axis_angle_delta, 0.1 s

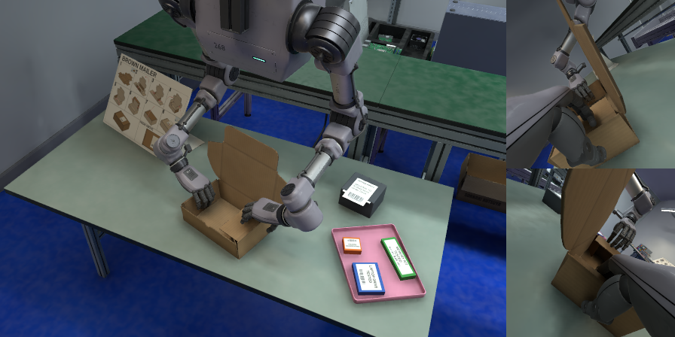R 122 -124 29, 1 18 -98, 4 98 18, 14, tips 15 35 123, 22 65 123, 5 63 124, -12 63 121, -32 65 109. L 136 113 82, -3 -32 -95, 8 94 -32, 43, tips 15 -12 124, 21 -56 118, 5 -83 125, -14 -82 122, -36 -83 110. Base. Camera 948 609 1112, -64 -41 -65, -56 83 1

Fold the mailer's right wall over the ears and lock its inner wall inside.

right position: 0.0 0.3 -0.1; rotation: 0.99 0.10 -0.12 0.7; gripper: 0.0; thumb: 0.2 2.8 -1.2; index: 0.0 -0.4 -0.1; middle: 0.0 -1.4 -0.7; ring: 0.0 -0.1 0.0; little: 0.0 0.0 0.0
left position: 0.1 -0.9 -1.0; rotation: 0.93 -0.14 0.35 2.6; gripper: 6.9; thumb: 0.0 0.1 0.0; index: 0.5 -5.5 0.2; ring: 0.0 0.0 0.0; little: 0.0 0.0 0.0
base: 0.0 0.0 0.0
